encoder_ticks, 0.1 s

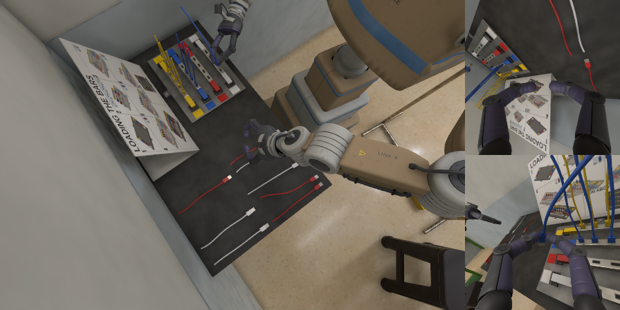R joints 0 25 -9 107 -35 -9 150, 463 -153 150, 72 66 -23, 48 -70 -53, 7, tips 0 -12 144, 0 11 146. L joints 92 35 -107 92 -39 0 41, 501 135 152, 30 -48 -82, 34 86 -38, 19, tips 0 18 131, 0 -17 131. Torso joints 533. Base. Camera 629 321 860, -11 -22 -97, -91 42 0
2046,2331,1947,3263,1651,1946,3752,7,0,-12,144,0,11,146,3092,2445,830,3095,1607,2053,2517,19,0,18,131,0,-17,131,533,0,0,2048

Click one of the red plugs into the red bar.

2034,2333,1951,3294,1724,1806,3656,0,0,11,132,0,-22,124,3079,2397,818,3098,1568,1868,2624,19,0,18,130,0,-17,130,533,0,0,2048
